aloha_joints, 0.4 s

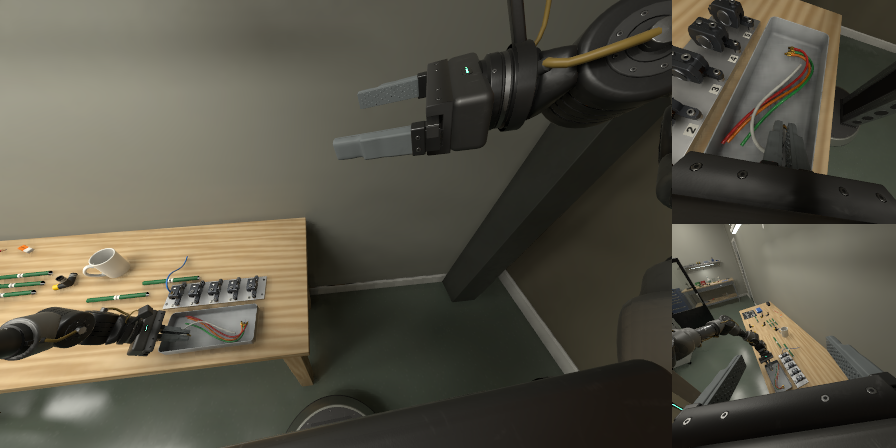R joints 105 49 -47 144 -57 0 -43, 387 -81 1526, 41 86 -29, 91 -41 7, 110. L joints 62 58 -120 69 -17 42 -154, 429 418 886, 3 -68 -73, -100 -4 0, 6. Torso joints 936. Base. Head -9 47. Camera 129 -12 1632, 68 -11 -73, -16 -99 0
[1.082, 1.007, -2.088, 1.210, -0.299, 0.736, -2.681, 0.06, 1.826, 0.863, -0.812, 2.518, -0.990, 0.000, -0.744, 1.00, 0.936, 0.000, 0.000, 0.000, -0.160, 0.814]

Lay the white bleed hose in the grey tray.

[1.085, 1.009, -2.088, 1.213, -0.301, 0.736, -2.681, 0.27, 1.827, 0.863, -0.812, 2.518, -0.990, 0.000, -0.743, 1.00, 0.936, 0.000, 0.000, 0.000, -0.160, 0.814]
